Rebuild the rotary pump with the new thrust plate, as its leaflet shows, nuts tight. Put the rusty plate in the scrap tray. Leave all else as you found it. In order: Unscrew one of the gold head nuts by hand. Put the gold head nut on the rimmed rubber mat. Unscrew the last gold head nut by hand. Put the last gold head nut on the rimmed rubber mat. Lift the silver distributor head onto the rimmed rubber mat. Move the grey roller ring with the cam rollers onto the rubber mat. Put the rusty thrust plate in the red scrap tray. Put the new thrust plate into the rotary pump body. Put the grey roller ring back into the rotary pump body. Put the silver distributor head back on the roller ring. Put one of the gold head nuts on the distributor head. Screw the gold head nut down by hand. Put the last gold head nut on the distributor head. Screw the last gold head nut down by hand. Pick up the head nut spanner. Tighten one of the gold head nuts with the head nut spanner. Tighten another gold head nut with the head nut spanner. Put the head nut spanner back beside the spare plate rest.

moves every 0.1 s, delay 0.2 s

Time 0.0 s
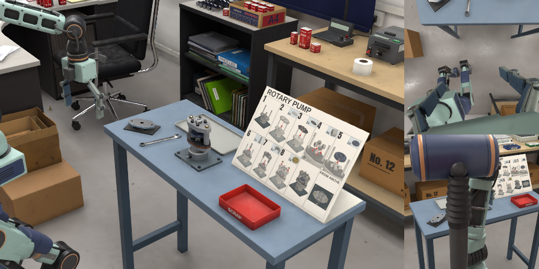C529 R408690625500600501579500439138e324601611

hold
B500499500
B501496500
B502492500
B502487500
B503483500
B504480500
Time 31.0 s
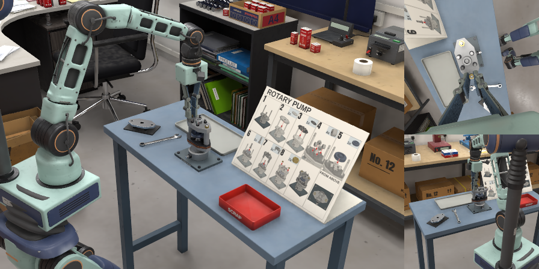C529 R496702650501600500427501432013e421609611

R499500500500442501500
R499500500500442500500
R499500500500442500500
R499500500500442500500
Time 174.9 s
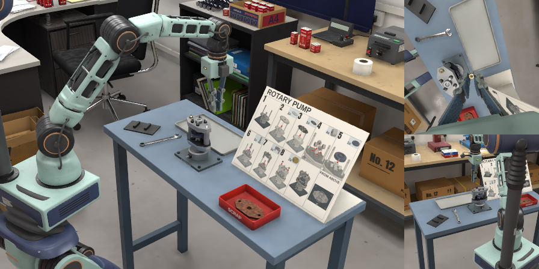C529 R517696652501600501579499562013e444618604

R485509469499444500500
R487520472500450500500
R490520479500466500500
R493513486500483500500
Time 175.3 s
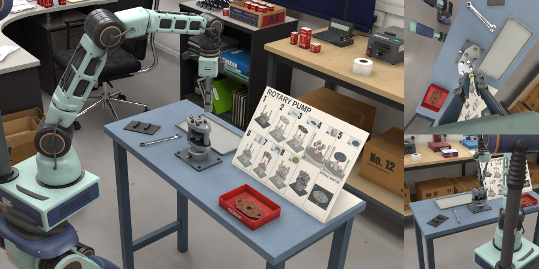C529 R510692638501600501504499600013e435611593

R496507493499493500500
hold
hold
hold
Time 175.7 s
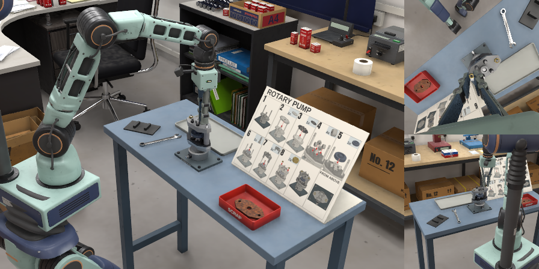C529 R507698632501600501470499596013e432609589

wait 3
R503501501
R506502501501499501500
R507504501
R506505501500500500500
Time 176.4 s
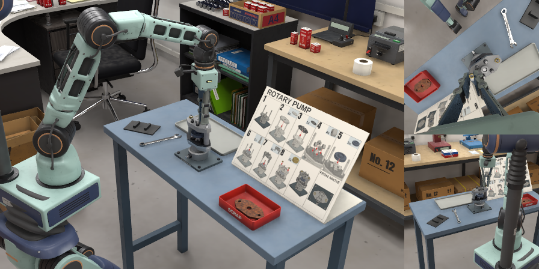C529 R507698632501600500471500596013e432609589

R504505501
R501505500
R500505500
R500504500
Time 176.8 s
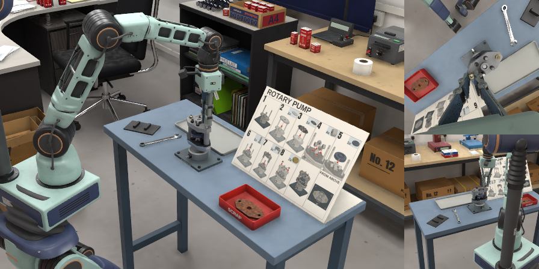C529 R510700632500600501470499595013e436611589

hold
hold
R500502500500525500500
R500502500500550500500
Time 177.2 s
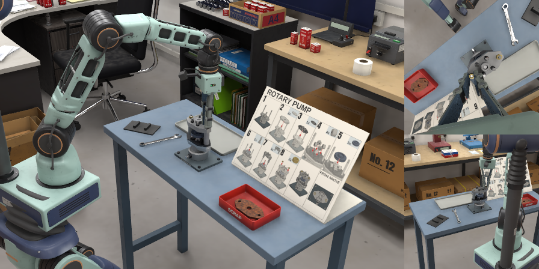C529 R510701632500600501470499595013e436611589

R500502500500558501500
R500502500500558501500
R500502500499559501500
R500502500499559501500
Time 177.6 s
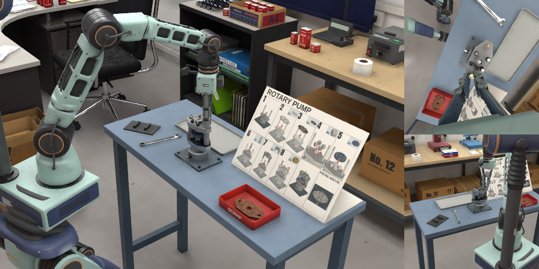C529 R510701632500600501528499596013e434611592

R500502500500559501500
R500502500500560500500
R500502500499559500500
R500502500499559501500
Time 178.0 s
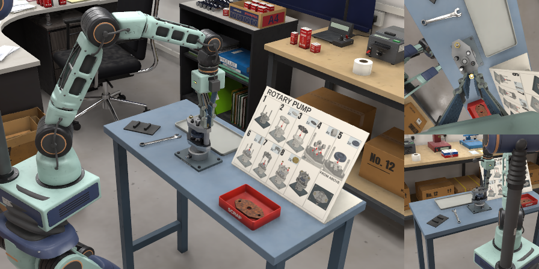C529 R510701632500600501592499538013e433610595

R500502500500560501500
R500502500500560500500
R500502500500560500500
R500502500500559501500
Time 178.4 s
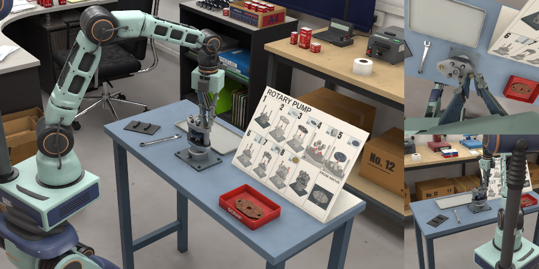C529 R510701632500600501588500452013e431610599

R500502500500559501500e500500504
R500502500500560501500
R500502500500560500500
R500502500499559500500
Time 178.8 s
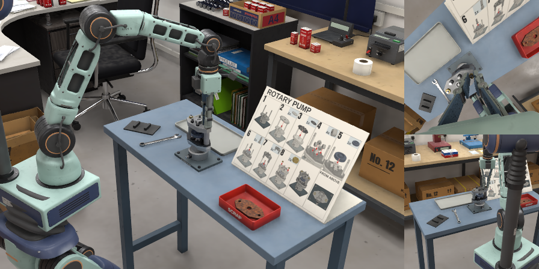C529 R510701632500600501517501402013e431610601

R500502500500559501500
R500502500500560501500
R500502500500560500500
R500502500499560500500
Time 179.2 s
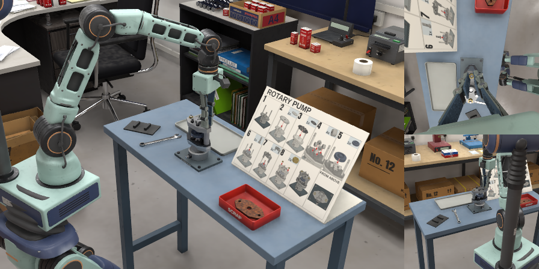C529 R510701632500600501434501425013e430610604

R500502500499559500500
R500502500500555500500
R500502500500534500500
R500502500500512500500
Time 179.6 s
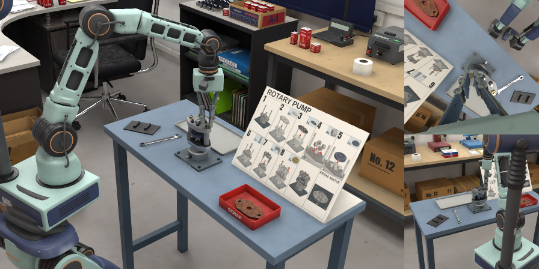C529 R510702632500600501400500505013e428610608

hold
hold
R500501500500499501510
R500500500500494501507
